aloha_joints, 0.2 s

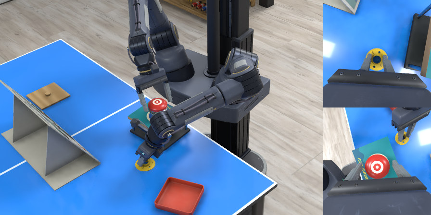R joints -39 30 -5 96 0 46 143, 431 81 194, 12 38 -92, 95 -32 -1, 90. L joints 27 57 48 70 -36 66 114, 598 151 80, 4 -44 -90, -100 -8 0, 33. Torso joints 430. Camera 1519 1127 1313, -58 -55 -60, -65 76 -7
[0.464, 0.999, 0.837, 1.214, -0.635, 1.153, 1.983, 0.30, -0.688, 0.531, -0.083, 1.682, 0.008, 0.802, 2.492, 0.82, 0.430]

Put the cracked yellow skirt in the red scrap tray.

[0.464, 1.000, 0.836, 1.214, -0.636, 1.152, 1.983, 0.21, -0.687, 0.531, -0.083, 1.684, 0.008, 0.800, 2.490, 0.82, 0.430]
